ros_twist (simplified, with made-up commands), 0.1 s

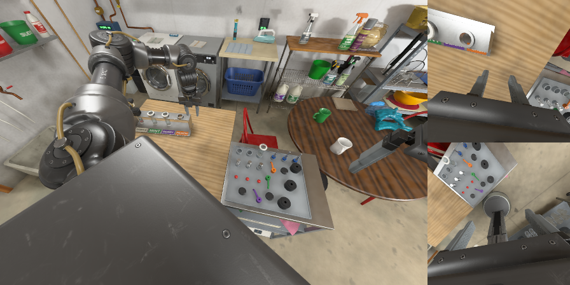R 367 -123 1359, 0 0 -100, 0 -100 0, 110. L 479 538 1057, 0 0 -100, 58 -81 0, 44. Base. Head 42 53. Camera 105 50 1589, 45 40 -80, 66 -75 0

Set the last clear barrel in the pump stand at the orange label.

right_twist: {linear: {x: 0.000, y: 0.000, z: 0.000}, angular: {x: 0.00, y: 0.00, z: 0.00}}
right_gripper: {position: 0.110}
left_twist: {linear: {x: 0.097, y: -0.262, z: -0.010}, angular: {x: 0.00, y: 0.00, z: 0.00}}
left_gripper: {position: 0.044}
cmd_vel: {linear: {x: 0.000, y: 0.000}, angular: {z: 0.00}}
head: {pan: 0.00, tilt: 0.00}
